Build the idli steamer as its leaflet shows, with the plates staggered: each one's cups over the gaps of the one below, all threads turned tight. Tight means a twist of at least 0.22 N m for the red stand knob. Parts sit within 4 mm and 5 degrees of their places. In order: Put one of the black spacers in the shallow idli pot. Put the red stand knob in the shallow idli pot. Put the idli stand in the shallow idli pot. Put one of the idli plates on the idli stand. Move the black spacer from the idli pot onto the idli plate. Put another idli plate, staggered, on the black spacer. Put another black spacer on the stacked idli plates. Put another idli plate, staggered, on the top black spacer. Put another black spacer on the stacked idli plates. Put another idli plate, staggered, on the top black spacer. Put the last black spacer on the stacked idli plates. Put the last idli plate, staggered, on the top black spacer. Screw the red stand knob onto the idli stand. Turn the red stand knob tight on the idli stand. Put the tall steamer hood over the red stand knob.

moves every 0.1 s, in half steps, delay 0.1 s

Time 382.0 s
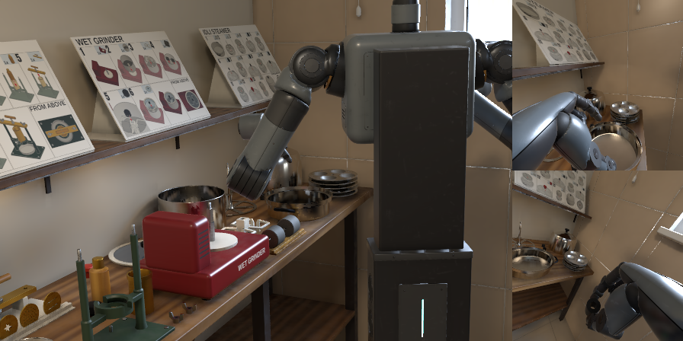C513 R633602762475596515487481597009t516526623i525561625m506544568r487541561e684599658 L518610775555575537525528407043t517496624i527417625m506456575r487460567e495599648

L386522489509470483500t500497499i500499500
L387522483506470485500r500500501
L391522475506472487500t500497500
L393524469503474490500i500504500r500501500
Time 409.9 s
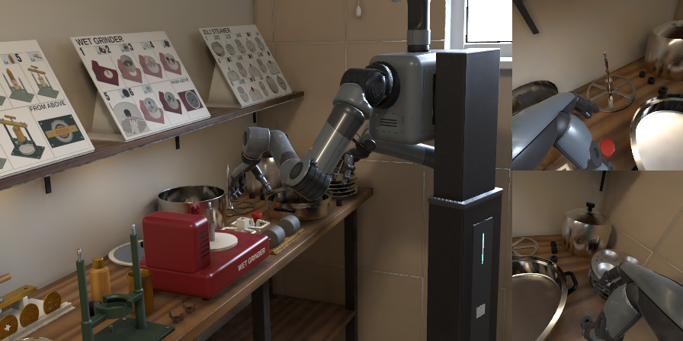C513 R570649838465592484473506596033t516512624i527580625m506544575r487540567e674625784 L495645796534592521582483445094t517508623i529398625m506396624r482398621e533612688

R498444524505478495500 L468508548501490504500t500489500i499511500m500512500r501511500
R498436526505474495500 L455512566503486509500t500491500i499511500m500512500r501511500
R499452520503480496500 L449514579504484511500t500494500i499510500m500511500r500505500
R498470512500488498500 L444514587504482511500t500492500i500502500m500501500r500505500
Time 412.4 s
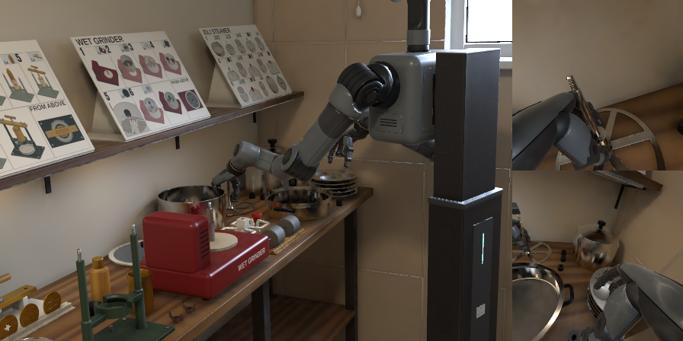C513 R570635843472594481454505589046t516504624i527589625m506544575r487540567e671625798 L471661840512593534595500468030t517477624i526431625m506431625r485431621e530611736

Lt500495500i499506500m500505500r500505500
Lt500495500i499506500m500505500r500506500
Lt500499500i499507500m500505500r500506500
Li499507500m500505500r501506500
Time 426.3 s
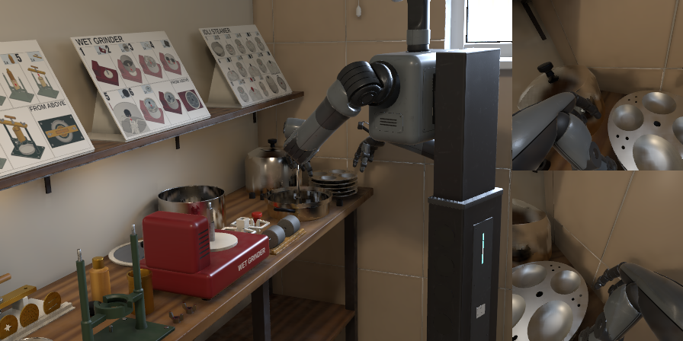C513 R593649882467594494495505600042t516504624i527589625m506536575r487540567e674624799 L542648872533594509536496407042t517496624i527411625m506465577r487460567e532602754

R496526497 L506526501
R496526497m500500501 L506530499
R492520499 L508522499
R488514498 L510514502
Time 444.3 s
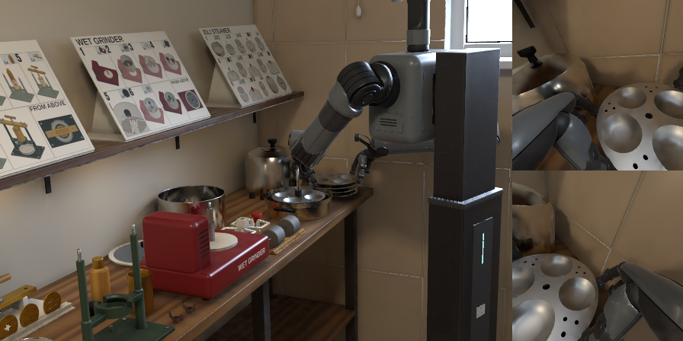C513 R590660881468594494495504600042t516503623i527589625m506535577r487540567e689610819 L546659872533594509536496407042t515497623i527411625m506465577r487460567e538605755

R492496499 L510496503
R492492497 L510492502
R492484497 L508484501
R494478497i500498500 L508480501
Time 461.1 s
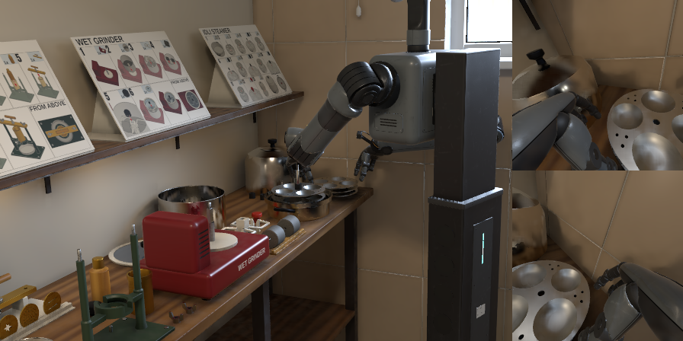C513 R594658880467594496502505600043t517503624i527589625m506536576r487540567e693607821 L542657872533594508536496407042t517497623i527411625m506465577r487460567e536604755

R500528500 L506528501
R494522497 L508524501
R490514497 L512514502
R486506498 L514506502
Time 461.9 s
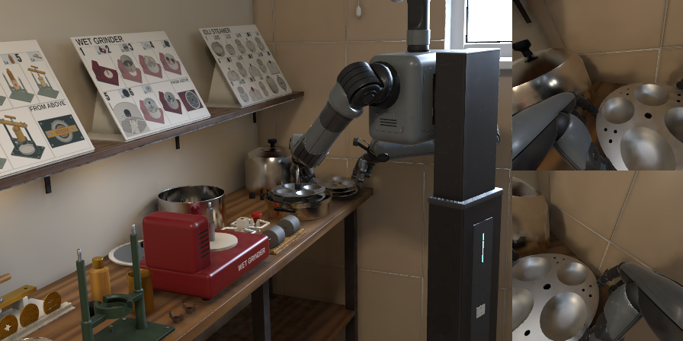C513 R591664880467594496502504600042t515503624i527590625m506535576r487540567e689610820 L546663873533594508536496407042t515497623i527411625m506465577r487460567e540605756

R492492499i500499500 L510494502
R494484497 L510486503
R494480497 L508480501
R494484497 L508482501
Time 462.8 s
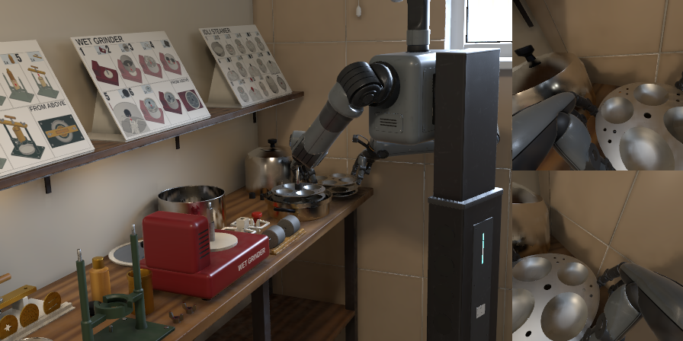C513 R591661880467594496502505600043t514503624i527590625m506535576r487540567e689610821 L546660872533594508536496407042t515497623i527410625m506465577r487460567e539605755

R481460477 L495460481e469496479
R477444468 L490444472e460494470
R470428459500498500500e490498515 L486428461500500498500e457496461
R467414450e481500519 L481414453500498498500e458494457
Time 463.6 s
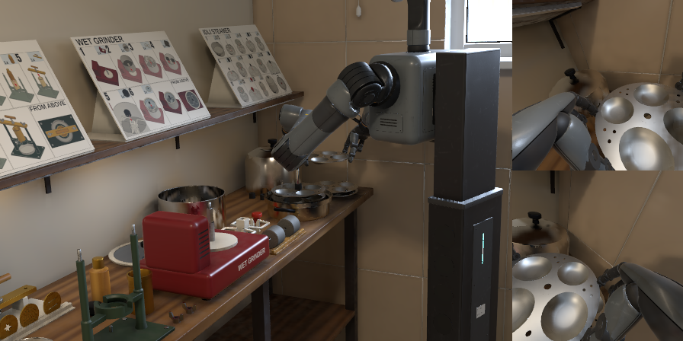C513 R580634863467594497500504600043t514503624i528590625m506535576r487540567e684610825 L536632855532594510538497407042t514497623i527410625m506465577r487460567e523604740

R443460410e430524507 L457460412498498498500
R440476406498496502500e425526501 L453476408
R440486406e422524496 L452486406
R440490406e416522491 L452490406498500500500
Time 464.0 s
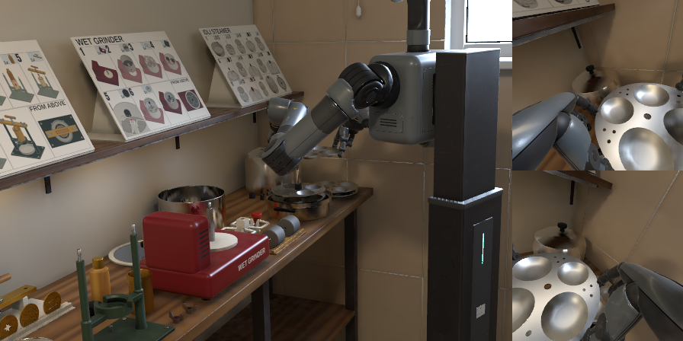C513 R568626844467594496499504600043t514503624i528590625m506535576r487540567e670615826 L525625835533594510539496408042t514497623i527410625m506465577r487460567e517603722

R441490408500498500500e415518485 L453492408
R447492413e422514480 L459494415
R456504431498498500500e442510481 L468504430500500498500
R467516450 L479516450
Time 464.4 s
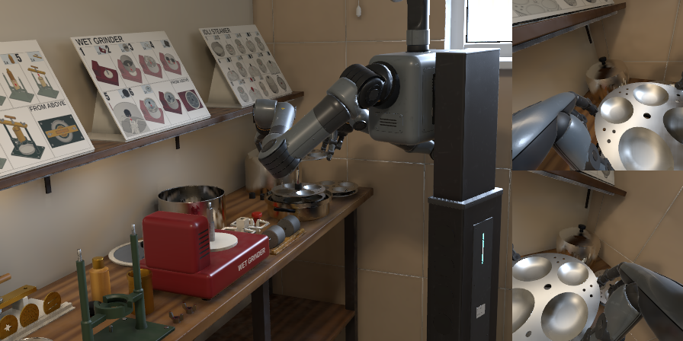C513 R557625825467594496498504600043t514503624i528590625m506535576r487540567e653619823 L514624816532594510540496408043t514497623i527410625m506465577r487460567e515599703

R480522473 L492522474
R492522489 L501522492
R496514497 L506514499
hold
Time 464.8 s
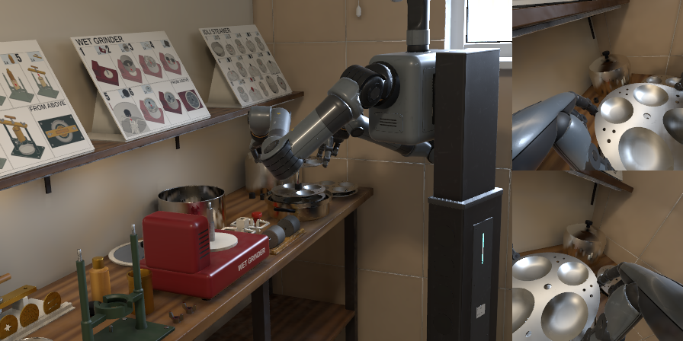C513 R554629821468595495498505600043t514503624i528590625m506535576r487540567e649620820 L511628811533594510540496408043t514497623i528410625m506465577r487460567e516599695

R496498497
hold
hold
R496502499 L508506503498500498500
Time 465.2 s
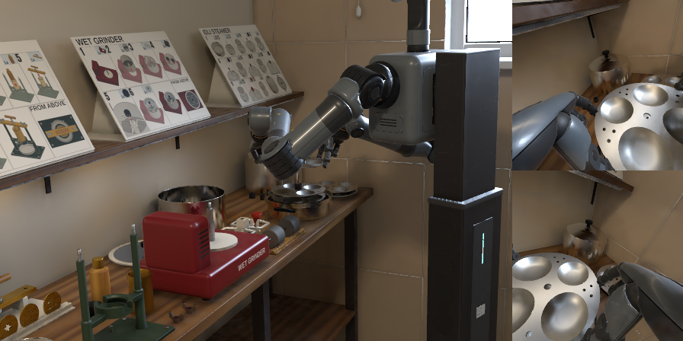C513 R554630820468594495498505600043t513503624i528590625m506535576r487540567e649620820 L511629811533594510540496408043t514497623i528410625m506465577r487460567e516599695

R496506499498498498500 L508512501
R496512497 L508514501498502498500
R496514497 L506516501
R496518497500500500500 L508520501
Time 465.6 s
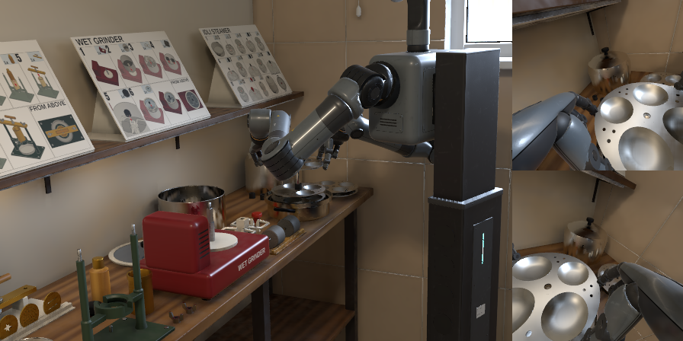C513 R554632820469595494497505600043t514503624i528590625m506535576r487540567e650621820 L511631811534594509540494408043t514497623i528410625m506465577r487460567e517599695

R496522499 L508526501
R496536499 L508538501
R496550497e516500500 L508550501
R498552498e514500500 L508552501
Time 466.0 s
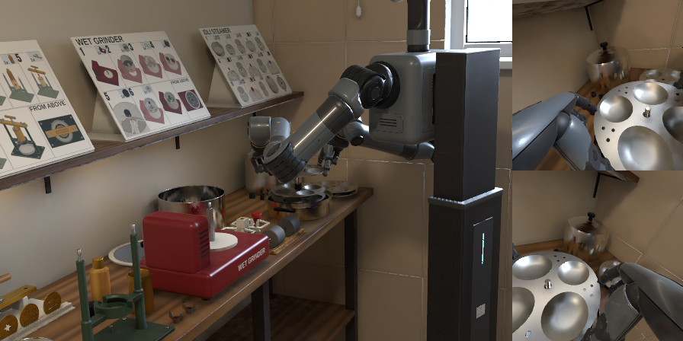C513 R554638820469595494497505600043t514503624i527590625m506535576r487540567e652621819 L512638811535593509539494408043t515497623i527410625m506465577r487460567e518601695

R500546502e512502498 L502546500
R500534500e509502497 L498534500
R500520500e506500499 L498520500
R506508501 L492510497
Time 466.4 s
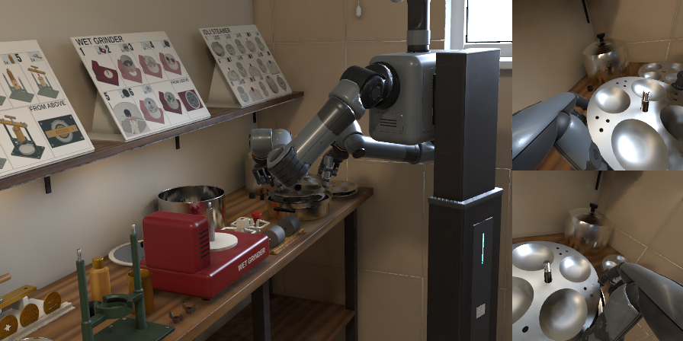C513 R554647820469595494497505600043t516502624i527590625m506535576r487540567e655621819 L512647811535593509539494408042t517497623i527411625m506465577r487460567e520604695

R514502502 L486502496
R519500507 L480498497
R523500512 L476498500
R515500508 L484500502
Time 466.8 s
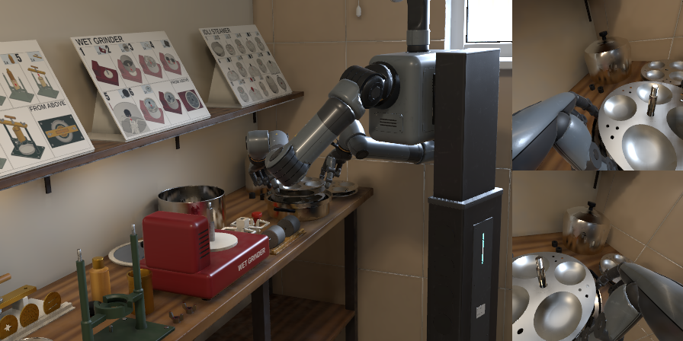C513 R557648821469595494497505600043t517503624i527589625m506535576r487540567e658621819 L509648811534593509539494408042t517497623i527411625m506465577r487460567e520604695

hold
R500500500
hold
R502498500 L498498498t500497500i500503500m500491498
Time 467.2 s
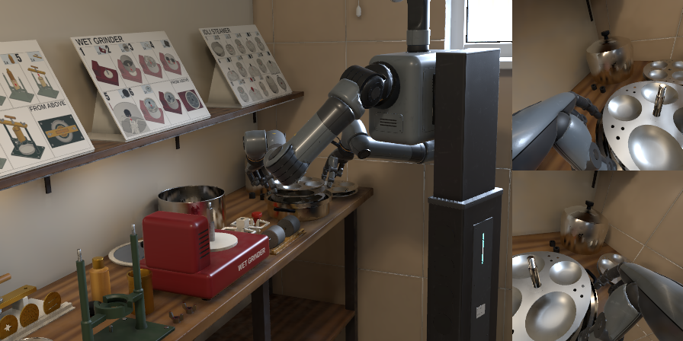C513 R558648822469595494497505600043t517503624i527589625m506535576r487540567e660621820 L507648811534593509540494408042t517497623i527411625m506465577r487460567e519603696

R506492501 L492490497t500491500i499508500
R514484500 L485482504t500498500i500502500
R527476498500504500500 L475484531498498502500t500494500i500505500m500498499r500500498
R537472498502506502500 L466494562497496504500t500498500i500503500m500499500r500500499
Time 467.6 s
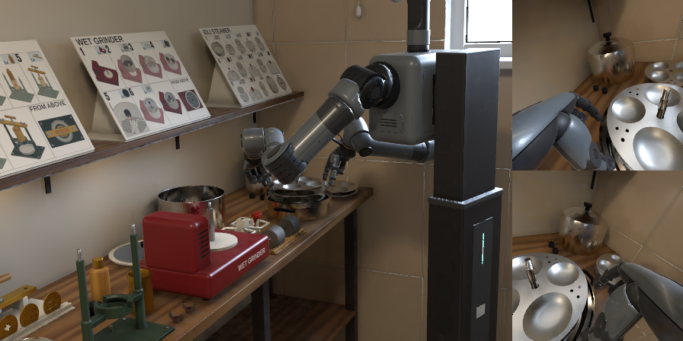C513 R560645822469595494497505600043t517503624i527589625m506535576r487540567e661620820 L505645812534594509540494408039t517492623i527416625m506456575r487460567e519602696

R533478499502506502500 L466508588495496505500t500497500i500505500
R524488500502506502500e516496500 L474518605495496507500t500497500i500504500m500500501r500500501
R512494500 L485526611495494507500t500497500
L495534611495494507500
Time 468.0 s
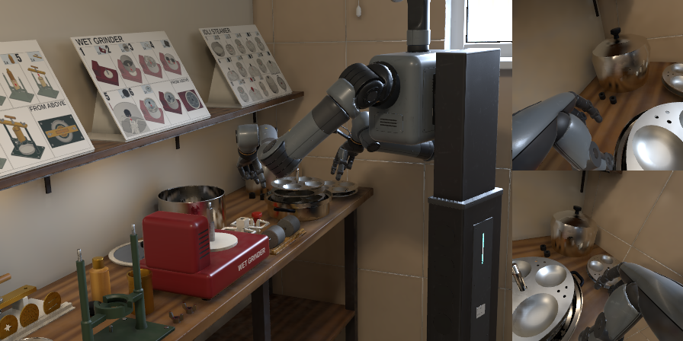C513 R566641822467594497502504600043t517503624i527589625m506535576r487540567e666620819 L498648831531595506543492410033t517489623i526421625m506456575r487460566e516602715

L504538608497494510500t500499500i500503500
L508540604497496510500t500495500i500507499m500500498r500500498
L509538597497496508500t499500500i500501500m500500499r500500499
L509532586497496508500t499499500i500498500m500500501r500500501
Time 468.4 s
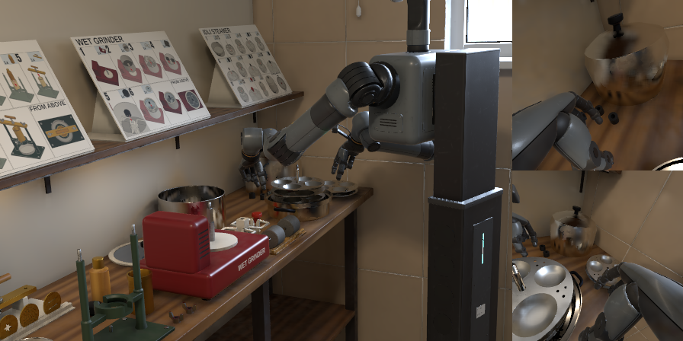C513 R566641822467594497502504600043t517503624i527589625m506535576r487540567e666620819 L499656855526596503546491412028t517485623i526426625m506456574r487460566e521600742

L507524560499496508500m500500501r500500501
R500500498 L505514535
L502506514500498502500
hold
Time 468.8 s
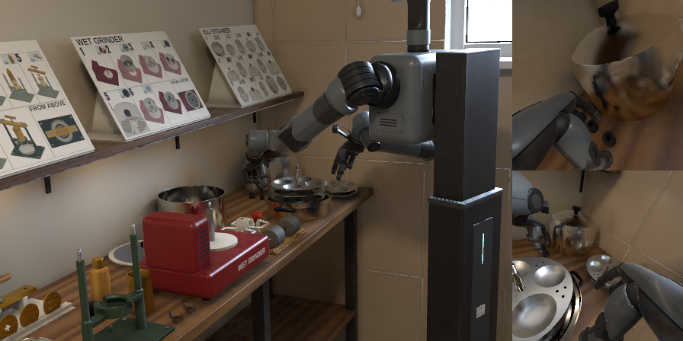C513 R567641822467594497502504600043t517503624i527589625m506535576r487540567e666620819 L500660866523597502548491413029t516485623i526422625m506456575r487460567e529594759

hold
hold
L500518502t501497500i500503500
L501534504t500494500i499505500
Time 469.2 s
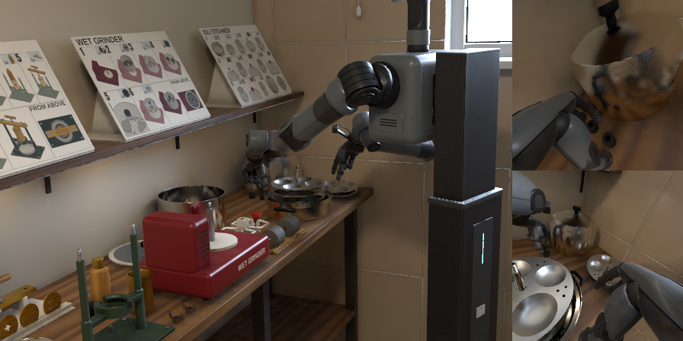C513 R566641821467594497502504600043t517503624i527589625m506535576r487540567e666620819 L500661866523597502549491413029t516485623i526422625m506456575r487460567e530593760

L503540505
L503536505t500495500i500505500
L502522502t500496500i499505500
Lt500496500
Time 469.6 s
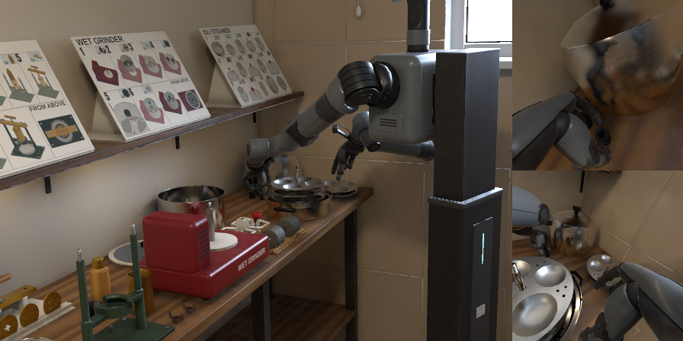C513 R566641821467594497502504600043t517503624i527589625m506535576r487540567e666620819 L500668867523597503549491413020t517479624i526429625m506456575r487460567e535591767

Lt500496500i500504500
Lt500496500i499505500
Lt500496500
Lt500496500i499505500
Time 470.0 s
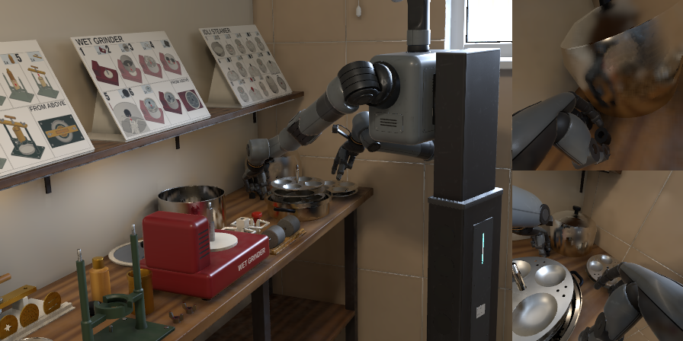C513 R566641821467594497502504600043t517503624i527589625m506535576r487540567e666620819 L500668868522597503549492413014t517475624i525432625m506456575r487460567e536590768

Lt500496500i499506500
Lt500496500i499506500
Lt500498500i500504500
L501508496498500500500t501497499i500505498
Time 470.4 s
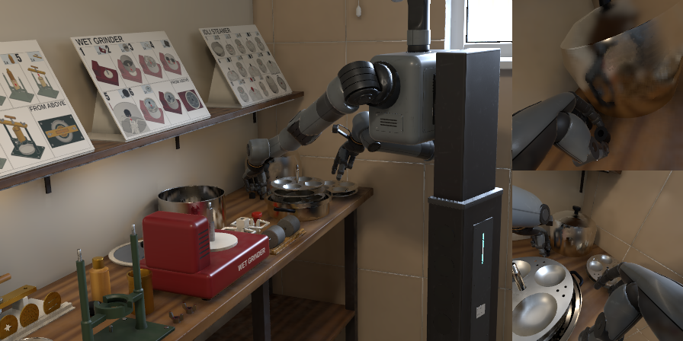C513 R567641821467594497502504600043t517503624i527589625m506535576r487540567e666620819 L500668868522597503549492413010t517472624i525435626m506456575r487460567e536590768

Lt501493498i499509497m500500497r500500497
Lt501491497i499510496
L501504494t501491498i499510497m500500497r500500497
L501490494m500500497r500500497
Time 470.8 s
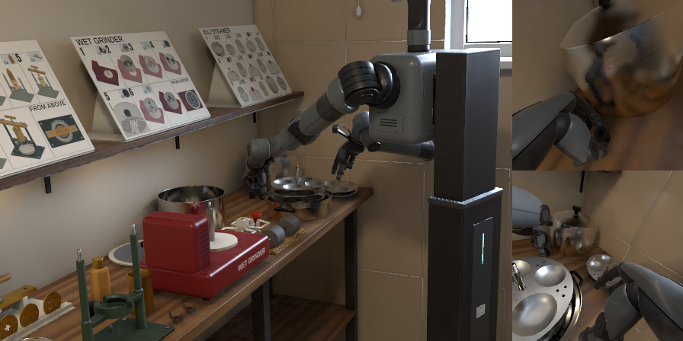C513 R567641821467594497502504600043t517503624i527589625m506535576r487540567e666620819 L500668868522597503549492413008t516471623i525436625m506456572r487460564e536590768

L501472494m500500497r500500497
L508450487500502500500m500500497r500500497
L516438472500504500500i499508498m500500497r500500497
L528430452500508498500t503491498m500500497e449530413
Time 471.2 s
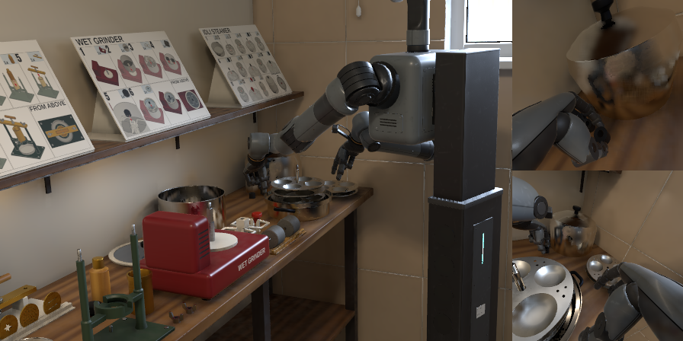C513 R566641822467594497502504600043t517503624i527589625m506535576r487540567e666620819 L501661865522598502548491413008t516471623i525437625m506456569r487460561e531594761

L543426434500510498500m500500497r500499497e452528402
L551426421500512498500i499509497m500500497e463524401
L554424415500514498500m500500497e470516408
L556424415500514498500m500499498r500499499
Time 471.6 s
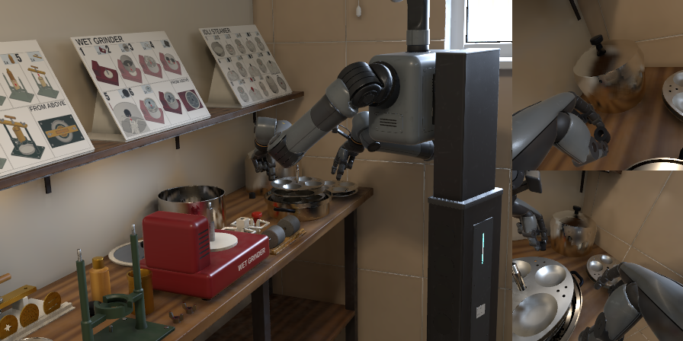C513 R566641821467594497502504600043t517503624i527589625m506535576r487540567e666620819 L510645850522598502541492409008t516471623i525437625m506456565r487459558e521601740

L556426413498514498500
L556426413498514500500
L556428412498514498500
L551438417498514498500
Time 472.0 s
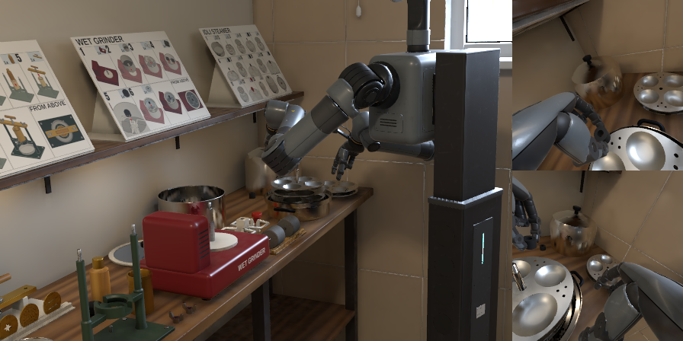C513 R566641821467594497502504600043t517503624i527589625m506535576r487540567e666620819 L523629831522598500532493405008t516471623i525437625m506455564r487458557e517603722

L543454430498512498500
L530482452498508498500
L516512478
L503522494498502500500t502493498i499507498r500499499
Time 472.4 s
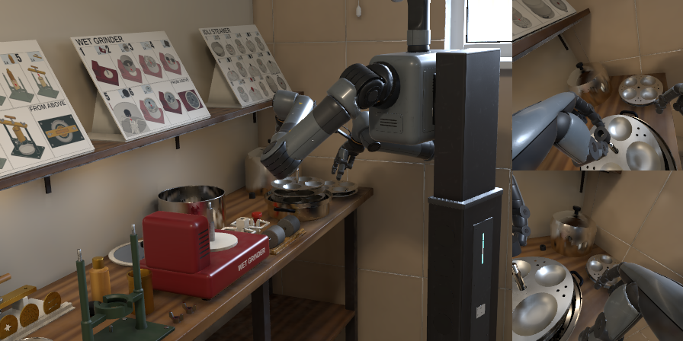C513 R567641821467594497502504600043t517503624i527589625m506535576r487540567e666620819 L531622818522598499525493403008t516471623i525437625m506455564r487458557e516602710

Lt502496499i499505499r500499500
L500502500i499504499m500501502r500500502
Lm500501503r500501503
Lm500501504r500501503
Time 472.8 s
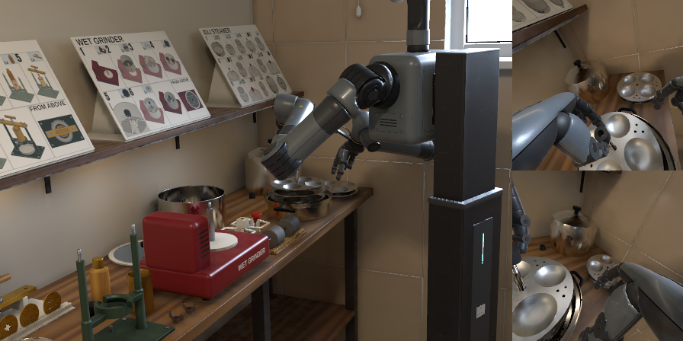C513 R566641821467594497502504600043t517503624i527589625m506535576r487540567e666620819 L531624818522597498525492403009t517471623i525436625m506456565r486457558e516603709

L500504500r500501502
L500510500
L500514500500500498500
L500516500
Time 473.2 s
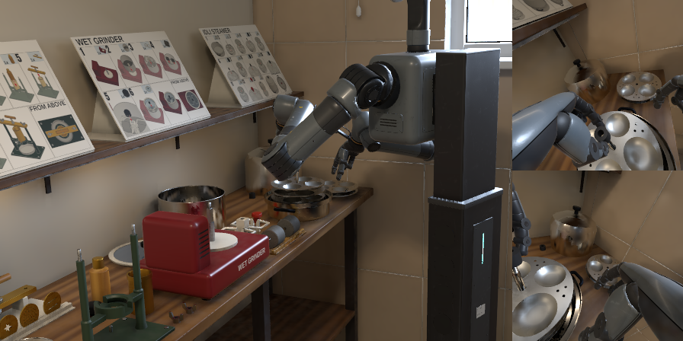C513 R566641821467594497502504600043t517503624i527589625m506535576r487540567e666620819 L531626818522597498525492403008t517471623i525436625m506456568r487459560e517603709

L500526498
L502538498
L502548500
L500554500
